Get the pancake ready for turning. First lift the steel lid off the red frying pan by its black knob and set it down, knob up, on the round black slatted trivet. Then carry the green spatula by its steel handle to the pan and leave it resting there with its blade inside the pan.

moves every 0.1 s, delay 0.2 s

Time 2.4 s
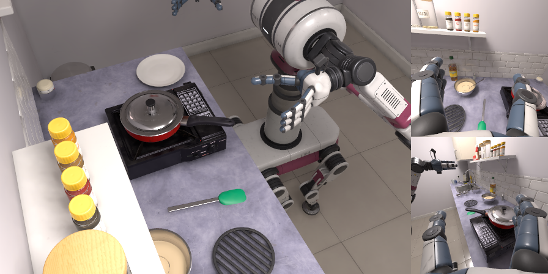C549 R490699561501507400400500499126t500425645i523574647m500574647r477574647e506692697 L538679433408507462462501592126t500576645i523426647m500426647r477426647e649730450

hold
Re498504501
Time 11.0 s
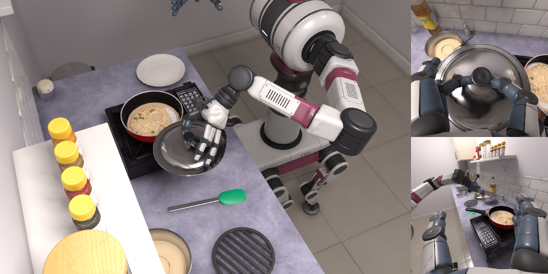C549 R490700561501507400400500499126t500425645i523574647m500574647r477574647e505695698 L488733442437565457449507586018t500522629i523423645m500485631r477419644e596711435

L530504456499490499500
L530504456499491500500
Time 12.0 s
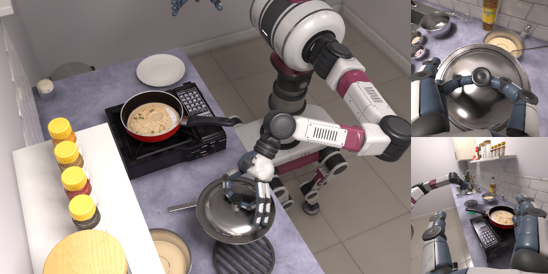C549 R490700561501507400400500499126t500425645i523574647m500574647r477574647e505695698 L520740395456564437423508563018t500522629i523423645m500485631r477419644e623720438

L511547484500494500500
L506549492499495500500
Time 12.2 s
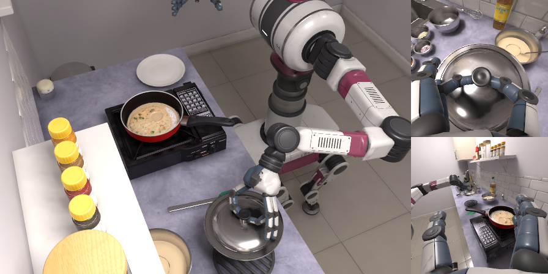C549 R490700561501507400400500499126t500425645i523574647m500574647r477574647e505695698 L525747388461565435418508557018t500522629i523422645m500485631r477419644e626721438

L502547498499495500500
L500541500500496500500
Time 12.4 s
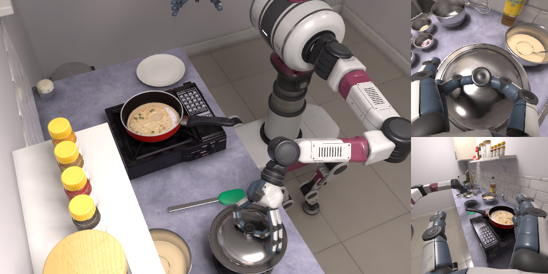C549 R490700561501507400400500499126t500425645i523574647m500574647r477574647e505695698 L527757384464565433416508553018t500522629i523422645m500485631r477419644e627723439

L500533501500497500500
L500525501500498500500
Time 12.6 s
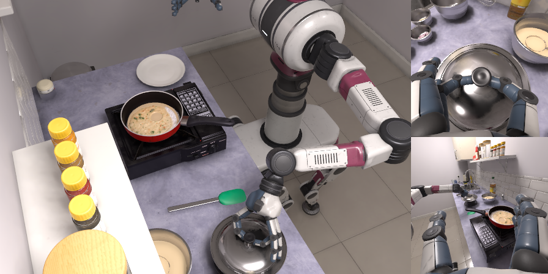C549 R490700561501507400400500499126t500425645i523574647m500574647r477574647e505695698 L528767383466564431414508550018t500522629i523422645m500485631r477419644e626724438

L500515501500498500500
L500507501
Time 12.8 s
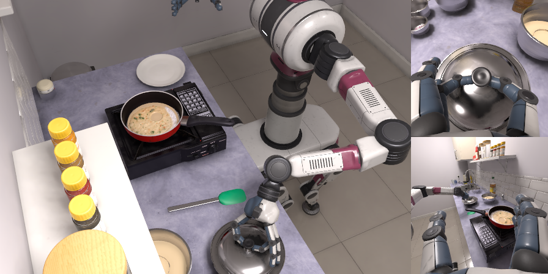C549 R490700561501507400400500499126t500425645i523574647m500574647r477574647e505695698 L528774383468564430413508548018t500522629i523422645m500485631r477419644e624724438

hold
hold
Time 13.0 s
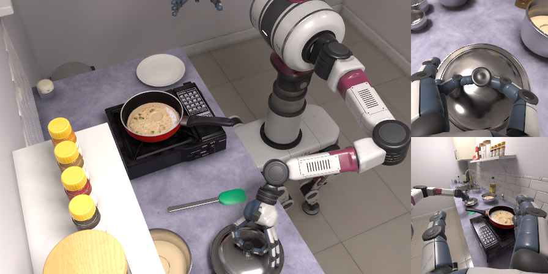C549 R490700561501507400400500499126t500425645i523574647m500574647r477574647e505695698 L528778383469564430412508547018t500522629i523422645m500485631r477419644e623724437

hold
L500500500
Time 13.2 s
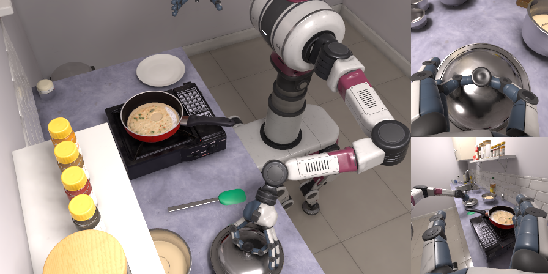C549 R490700561501507400400500499126t500425645i523574647m500574647r477574647e505695698 L528779384469564430412508546018t500522629i523422645m500485631r477419644e623724437

L500502500
L500504500
L500505500501501500500
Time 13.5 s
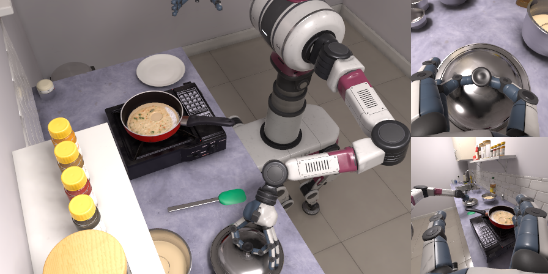C549 R490700561501507400400500499126t500425645i523574647m500574647r477574647e505695698 L528779383469564430412508546018t500522629i523422645m500485631r477419644e623724437

L500505500
L500504500
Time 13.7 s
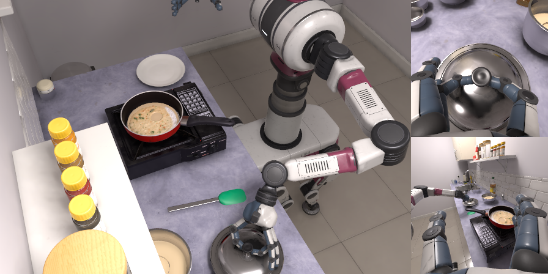C549 R490700561501507400400500499126t500425645i523574647m500574647r477574647e505695698 L528780383469564430412508546018t500522629i523422645m500485631r477419644e623724437

L499504500
L499505500
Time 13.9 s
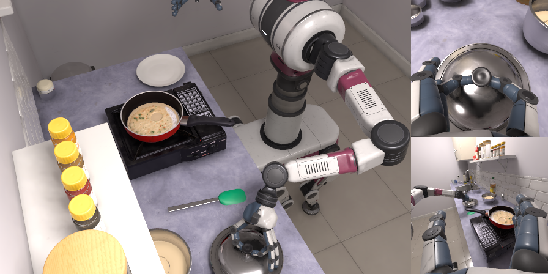C549 R490700561501507400400500499126t500425645i523574647m500574647r477574647e505695698 L528781383469565431412508547018t500522629i523422645m500485631r477419644e623724437

L500506500
L500499500
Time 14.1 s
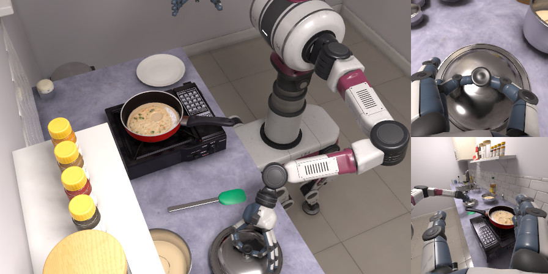C549 R490700561501507400400500499126t500425645i523574647m500574647r477574647e505695698 L528782383468565431412507547018t500521629i523422645m500485631r477420644e622724437

hold
L500499500
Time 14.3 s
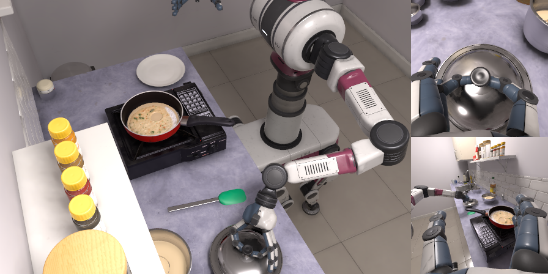C549 R490700562501507400400500499126t500425645i523574647m500574647r477574647e505695698 L528782383468565431412507547018t500521629i523422645m500485631r477421645e622725437

hold
hold
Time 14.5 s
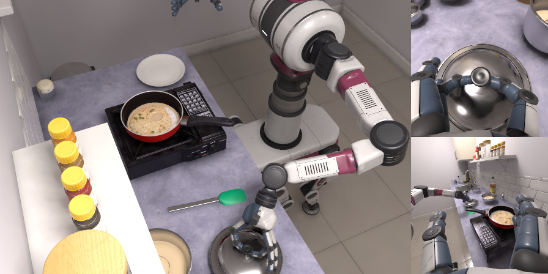C549 R490700561501507400400500499126t500425645i523574647m500574647r477574647e505695698 L528782383468565431412507547018t500521629i523422645m500485631r477421645e622725437

hold
L501499501t500488493m500519488r500501500
Lt500499499m500503499r500501500
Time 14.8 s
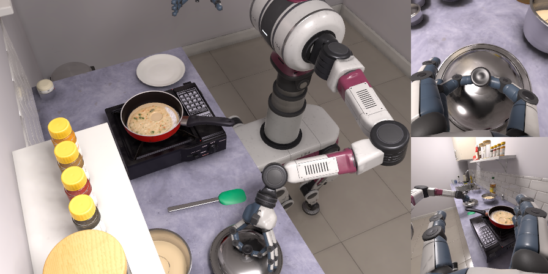C549 R490700561501507400400500499126t500425645i523574647m500574647r477574647e505695698 L528782383468565431412508547018t500521629i523422645m500485631r477421645e622725437

Lt500501500m500499500r500500501
L500499501t500503500m500497500r500500501
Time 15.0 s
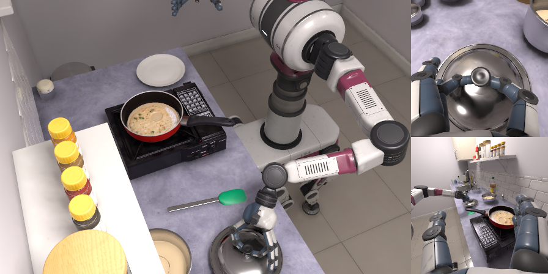C549 R490700561501507400400500499126t500425645i523574647m500574647r477574647e505695698 L528782384468565431412508547018t500521629i523422645m500485631r477421644e622725437

Lt500504500m500496500
L500498501t500507500i500494497m500492499r500495497
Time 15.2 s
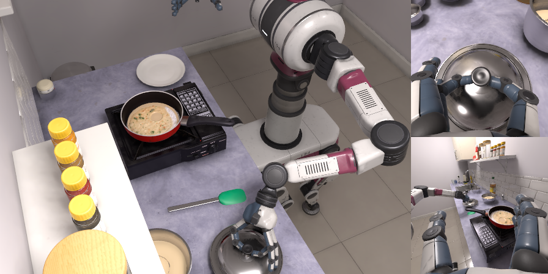C549 R490700561501507400400500499126t500425645i523574647m500574647r477574647e505695698 L528782384469565431412508547021t500523629i523422645m500484632r477420645e622725437

L500499501t500507500i500485492m500489499r500487492
L501498502t500505500i500483491m500492500r500486491
